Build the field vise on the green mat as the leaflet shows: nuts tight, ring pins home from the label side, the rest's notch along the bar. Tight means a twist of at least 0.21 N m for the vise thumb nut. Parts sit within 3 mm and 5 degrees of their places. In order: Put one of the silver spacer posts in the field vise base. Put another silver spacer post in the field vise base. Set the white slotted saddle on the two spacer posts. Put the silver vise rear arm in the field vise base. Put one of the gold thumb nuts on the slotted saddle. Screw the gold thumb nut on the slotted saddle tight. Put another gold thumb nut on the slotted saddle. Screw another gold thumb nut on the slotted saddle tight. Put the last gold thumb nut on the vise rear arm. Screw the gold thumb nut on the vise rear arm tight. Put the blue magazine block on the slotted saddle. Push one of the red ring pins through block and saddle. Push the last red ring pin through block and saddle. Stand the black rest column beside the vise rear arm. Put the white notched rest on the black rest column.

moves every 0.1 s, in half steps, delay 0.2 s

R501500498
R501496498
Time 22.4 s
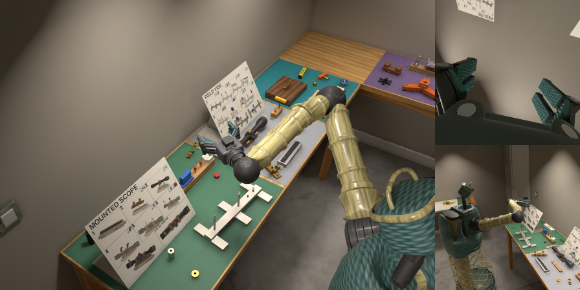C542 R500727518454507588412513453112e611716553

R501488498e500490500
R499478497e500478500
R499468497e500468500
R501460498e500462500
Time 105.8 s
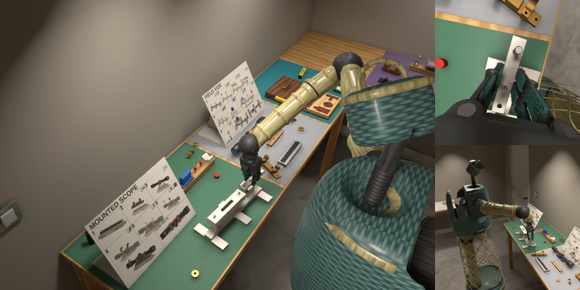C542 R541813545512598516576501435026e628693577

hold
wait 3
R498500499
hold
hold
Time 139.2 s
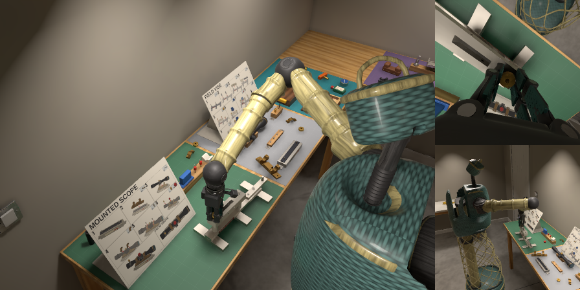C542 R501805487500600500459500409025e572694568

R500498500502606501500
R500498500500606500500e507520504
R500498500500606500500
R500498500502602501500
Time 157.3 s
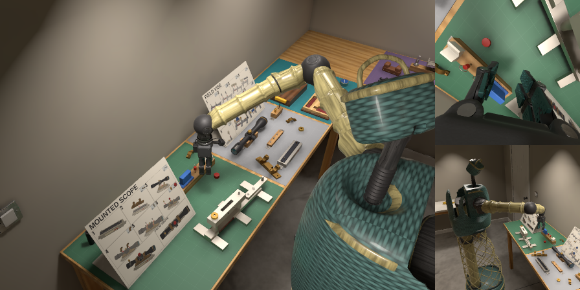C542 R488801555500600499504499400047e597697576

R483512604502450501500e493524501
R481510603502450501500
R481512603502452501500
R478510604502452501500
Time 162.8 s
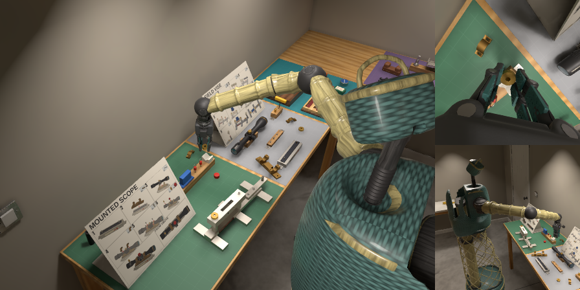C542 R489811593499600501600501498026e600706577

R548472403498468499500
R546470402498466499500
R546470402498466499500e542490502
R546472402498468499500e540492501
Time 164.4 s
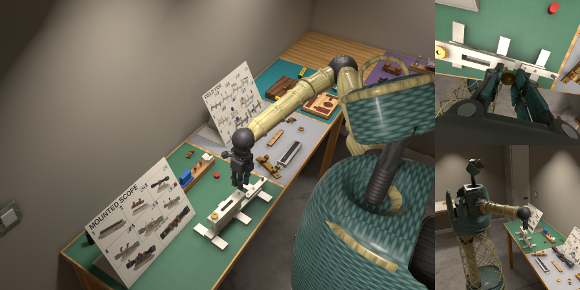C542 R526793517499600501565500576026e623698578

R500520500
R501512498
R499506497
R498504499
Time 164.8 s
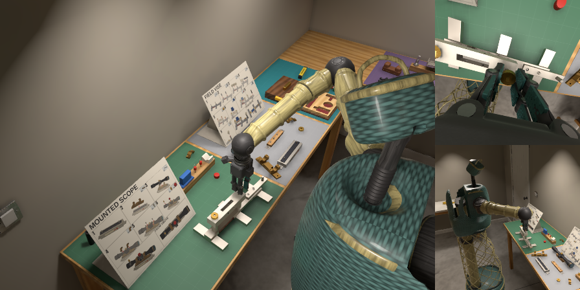C542 R526798518500600500565500576026e622699578

hold
hold
hold
hold
hold
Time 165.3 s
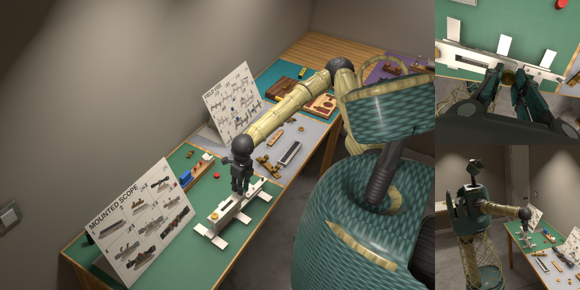C542 R526799518500600500565500576026e622699578

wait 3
R499502497
R498504499
R498506499
R498506499
R498508499
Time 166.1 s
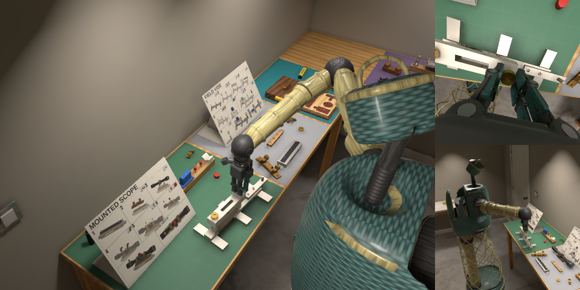C542 R526800518500600500565500576026e621699578

R500508500
R500508500
R500508500
R500498500
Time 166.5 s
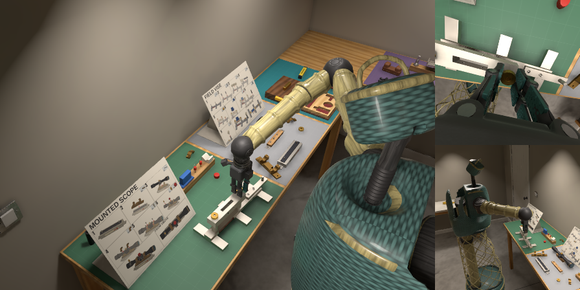C542 R526802518500600500565500576026e621700578

hold
R498500499
R499500497
hold
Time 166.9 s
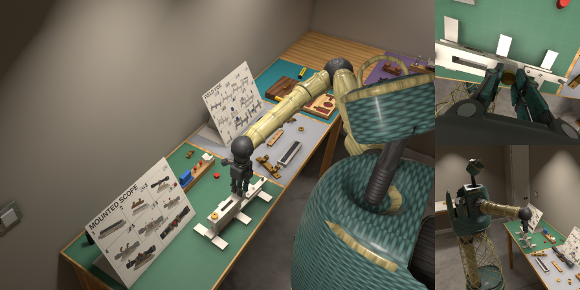C542 R526802518500600500565500576026e621700578

hold
R498494499
R498490499
R500490500
R501494498
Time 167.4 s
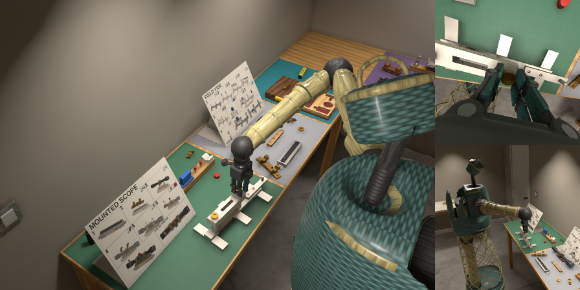C542 R526801518500600500565500576026e621700578

R501496498
hold
R498498499
hold
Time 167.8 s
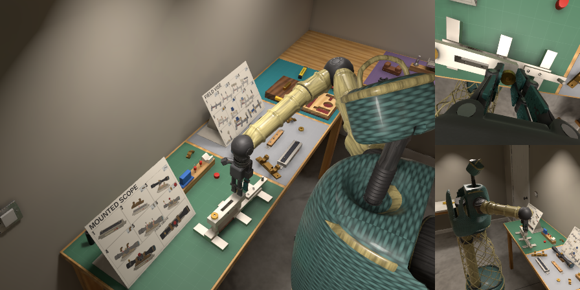C542 R526800518500600500565500576026e621699578

hold
R501498498
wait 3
R500500500
R500504500499500502500
R501506498
R501508498
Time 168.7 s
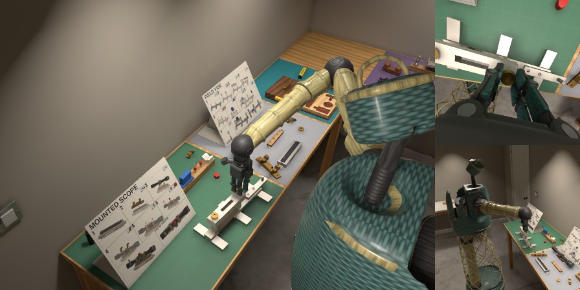C542 R526800518500600500565500576026e621699578

R499508497
R498508499
R498506499
R500498500
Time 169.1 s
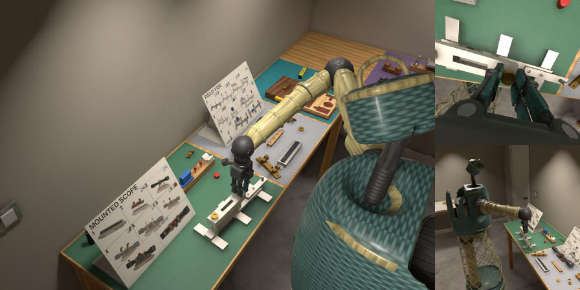C542 R526802518499600500565501576026e621700578

hold
R498500499
hold
hold
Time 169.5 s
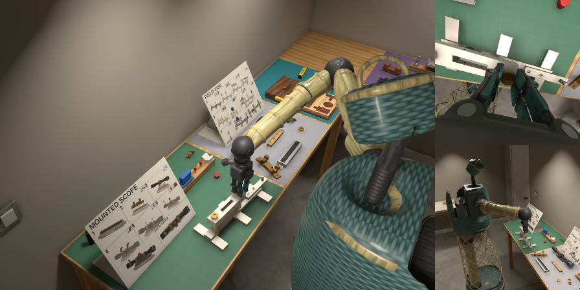C542 R526802518499600500565501576026e621700578

hold
R500494500
R500488500
R498488499
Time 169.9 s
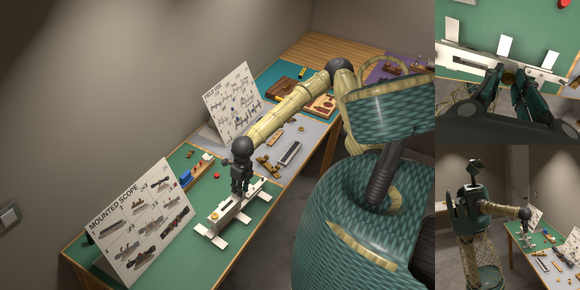C542 R526802518499600500565501576026e621700578

R499492497
hold
hold
hold
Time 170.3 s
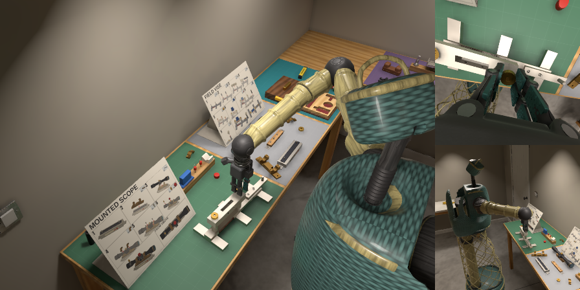C542 R526800518499600500565501576026e622699578

R500498500
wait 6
R499502497
R499504497
R501506498
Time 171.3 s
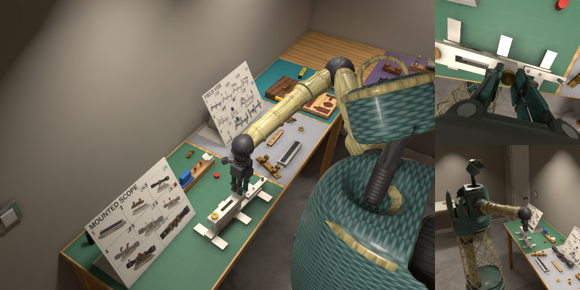C542 R526800518499600500565501576026e622699578

R500506500
R498506499
R498508499
R499508497
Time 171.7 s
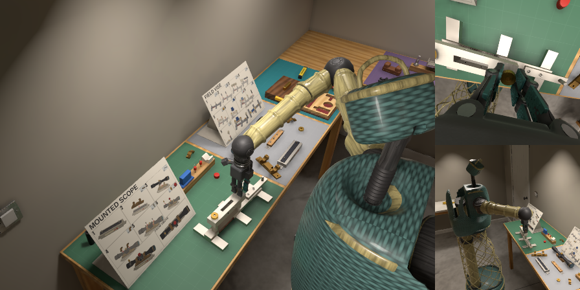C542 R526801518499600500565501576026e621700578

R501498498
hold
hold
R498500499
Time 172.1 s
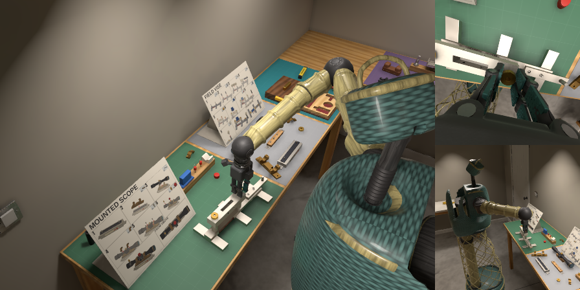C542 R526802518499600500565501576026e621700578

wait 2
R500494500
R500490500
hold
R499494497
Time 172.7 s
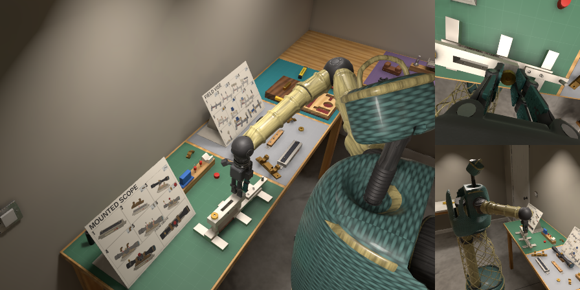C542 R526801518499600500565501576026e621699578

hold
hold
R501498498
hold
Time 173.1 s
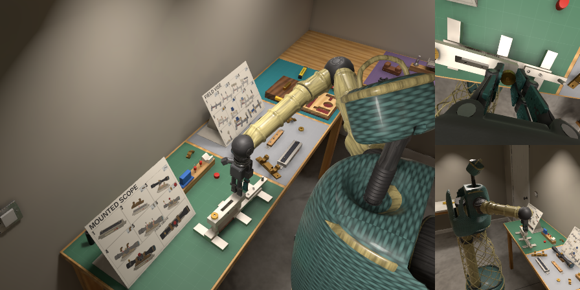C542 R526800518499600500565501576026e621699578

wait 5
R500500500
R501504498
R501508498
R499508497
R498506499
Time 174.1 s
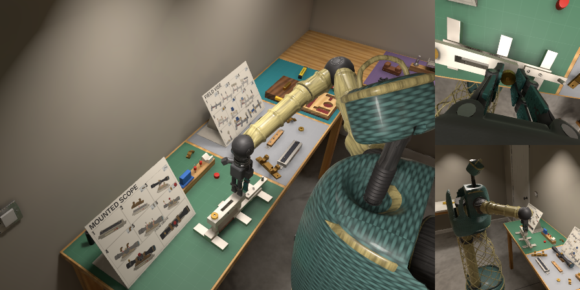C542 R526801518499600500565501576026e621699578

R500506500
R500508500
R500512500
R500500500
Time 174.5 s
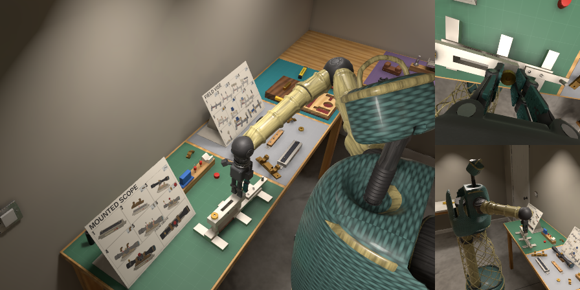C542 R526802518499600500565501576026e621699578

R501498498
hold
hold
hold
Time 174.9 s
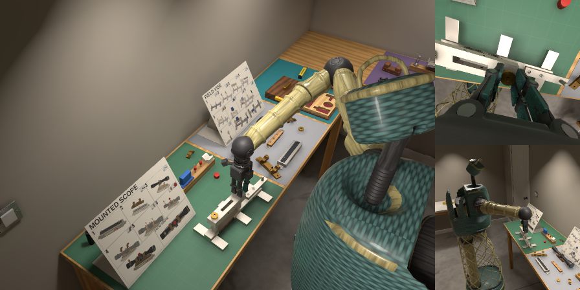C542 R526802518499600500565501576026e621699578

hold
hold
R500496500
hold
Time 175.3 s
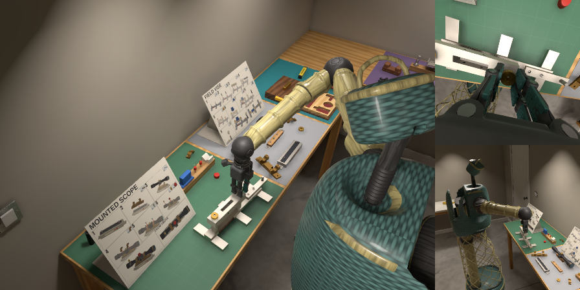C542 R526802518499600500565501576026e621699578

R502496496
hold
R502502496
R501508498499500497500
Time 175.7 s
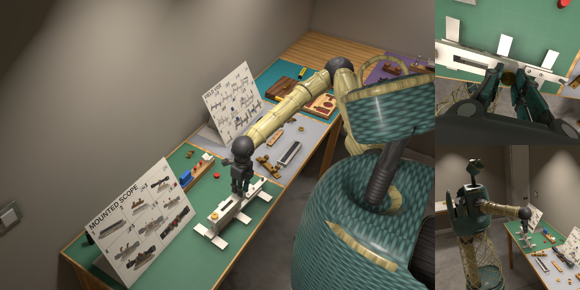C542 R526801517499600500565501576026e621699578

R501510498
R498500499500500500500
hold
R500500500
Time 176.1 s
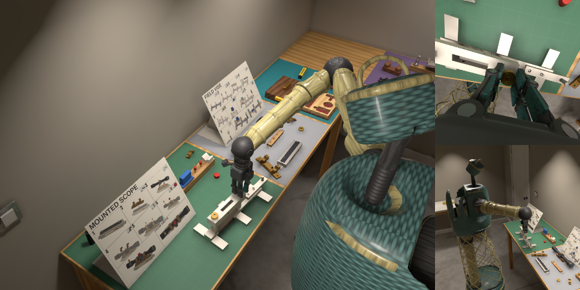C542 R526802517500600500565500576026e620699578

hold
hold
hold
hold
R501498498
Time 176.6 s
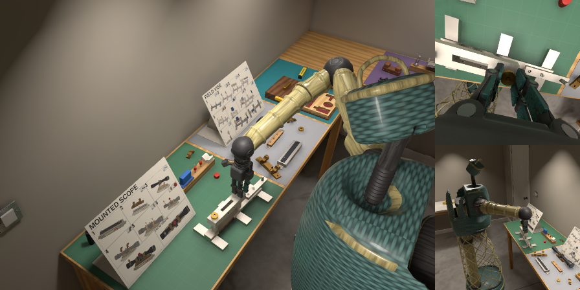C542 R526802517499600500565501576026e621699578

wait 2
R501500498
hold
R500502500
hold
R498502499
hold
R501504498
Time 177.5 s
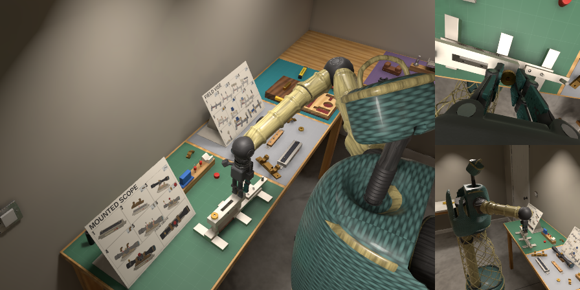C542 R527802517499600500565501576026e621699578

R501506498
R501510498
R500500500
hold
